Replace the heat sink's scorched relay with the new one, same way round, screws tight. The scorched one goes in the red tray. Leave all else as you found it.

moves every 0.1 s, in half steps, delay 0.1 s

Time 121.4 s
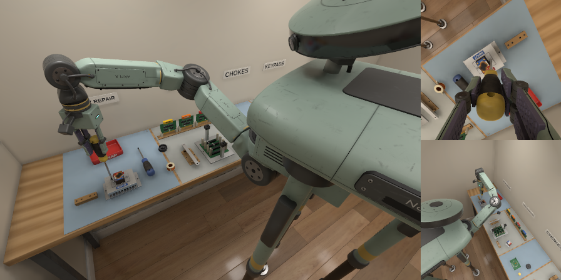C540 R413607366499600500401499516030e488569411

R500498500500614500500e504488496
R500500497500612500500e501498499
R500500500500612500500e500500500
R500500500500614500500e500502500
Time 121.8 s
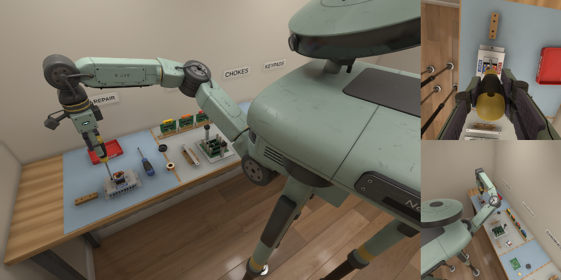C540 R413607366500600500448500585030e489566411

R500500500499612501500
R500500500501612501500e500502500
R500498500501614501500
R499502499500610500500e497504500
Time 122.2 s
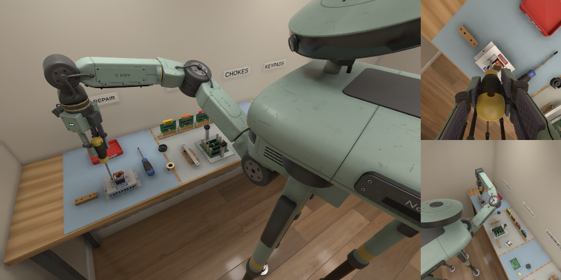C540 R413607366499600500529500596030e489566410

R500500500500614500500e499502501
R500500500499614501500e499504501
R500498500499614501500e501500501
R500500500500612500500e501496499
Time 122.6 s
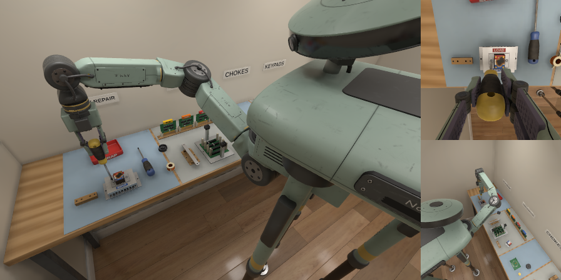C540 R413607366499600500592501539030e489566411

R500500500500610500500e499500499
R500500500500602500500
R501506501500564500500
R500510500500516500500
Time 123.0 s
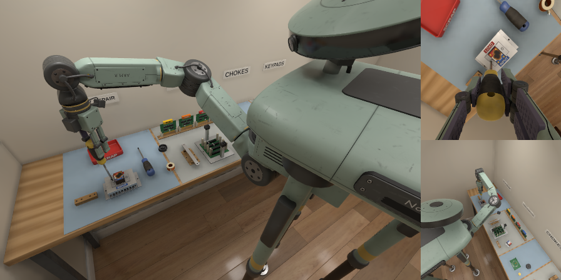C540 R413607366500600500593500464030e490565410

R500510500500458500500
R499504501500410500500e490528510
R500502500500392500500
R500502500500388500500
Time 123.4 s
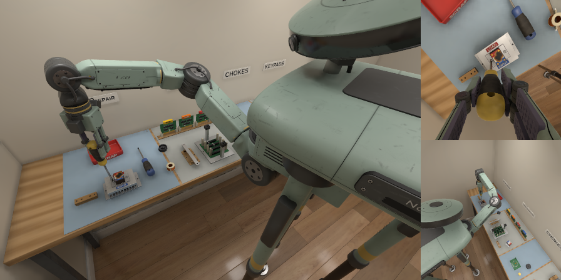C540 R413608366500600500600500504030e489568411

R500502500500386500500
R500502500500388500500
R500502500500388500500
R500502500500388500500
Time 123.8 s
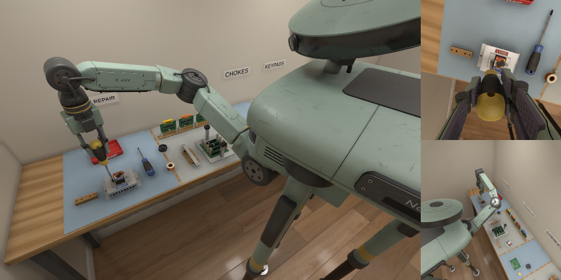C540 R413608366500600499562501578030e486573412

R500502500501390501500
R500502500501390501500e500506503
R499502501500388500500e503494500
R499502501500388500500
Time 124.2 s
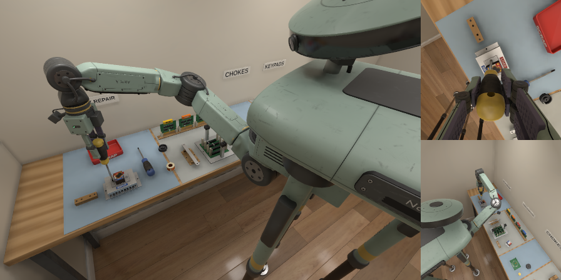C540 R413608366500600500482500598030e485576413

R500502500501388501500
R500502500501388501500e503494500
R499502501500388500500
R499502501500386500500e501500501
